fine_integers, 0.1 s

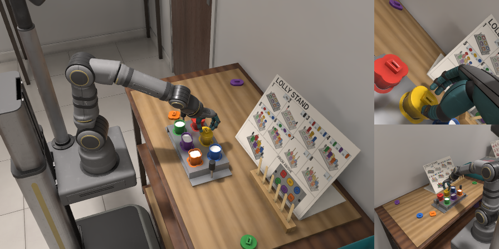R 457 -96 118, 1 0 -100, 100 2 1, 29, tips 13 18 105, 20 60 105, 6 60 105. Base. Camera 49 -1014 1046, 25 70 -67, 94 -34 0
45667,-9621,11849,21943,22415,140,2909,1277,1816,10453,1994,5982,10547,592,5988,10486,0,0,0

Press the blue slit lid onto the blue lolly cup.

45729,-7816,13641,20636,23622,145,2936,1293,1729,10465,1992,5994,10546,589,5960,10495,-1,-19,0
